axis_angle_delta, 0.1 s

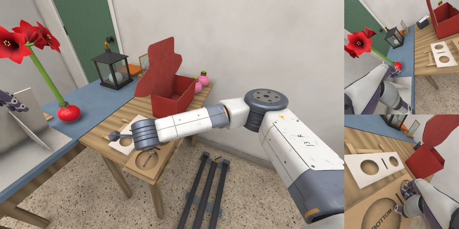R 474 47 834, -2 -3 -100, 100 -10 -2, 29, tips 21 31 126, 21 81 126, 3 69 126, -13 81 122, -27 83 109. L 412 412 1062, 0 0 -100, -100 0 0, 96, tips 15 12 123, 21 -106 124, 4 -106 125, -13 -107 122, -28 -104 102. Base. Head -4 40. Camera 135 -5 1297, 77 -5 -64, -6 -100 0

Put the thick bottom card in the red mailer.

right position: 0.0 0.0 -0.1; gripper: 1.3; thumb: 0.2 1.2 -0.3; index: 0.0 -0.4 0.0; middle: 0.1 -0.4 -0.1; ring: 0.0 0.0 0.0; little: 0.0 0.0 0.0
left position: 0.0 0.0 0.0
base: 0.0 0.0 0.0
head: 0.1 -0.1
